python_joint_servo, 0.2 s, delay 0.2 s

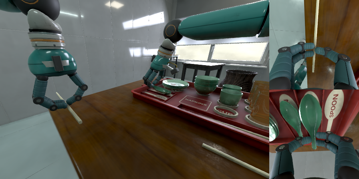R joints 96 46 -65 76 77 -68 -83, 657 -82 801, 27 25 -93, -69 72 -1, 9, tips 0 -15 129, 12 12 131, -12 11 131. L joints 106 72 -85 121 -91 75 28, 438 187 814, 0 -1 -100, 71 -70 1, 1, tips 0 11 129, 12 -7 130, -12 -7 130. Torso joints 390. Base. Head 0 21. Camera 189 -1 955, 94 0 -35, 0 -100 0
right.servo_j([1.673, 0.800, -1.137, 1.331, 1.345, -1.180, -1.447])
right.gripper.move(0.009)
right.move_thumb(0.000, -0.015, 0.129)
right.move_index(0.012, 0.012, 0.131)
right.move_middle(-0.012, 0.011, 0.131)
left.servo_j([1.850, 1.264, -1.487, 2.108, -1.581, 1.312, 0.482])
left.gripper.move(0.001)
left.move_thumb(0.000, 0.011, 0.129)
left.move_index(0.012, -0.007, 0.130)
left.move_middle(-0.012, -0.007, 0.130)
torso.move(0.390)
base.move(0.000, 0.000, 0.000)
head.move(-0.002, 0.359)

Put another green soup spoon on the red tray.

right.servo_j([1.636, 0.804, -1.147, 1.343, 1.324, -1.126, -1.444])
right.gripper.move(0.000)
right.move_thumb(0.000, -0.011, 0.126)
right.move_index(0.012, 0.011, 0.131)
right.move_middle(-0.012, 0.009, 0.130)
left.servo_j([1.849, 1.263, -1.488, 2.108, -1.582, 1.311, 0.482])
left.gripper.move(0.000)
left.move_thumb(0.000, 0.008, 0.128)
left.move_index(0.012, -0.006, 0.129)
left.move_middle(-0.012, -0.006, 0.129)
head.move(-0.003, 0.359)
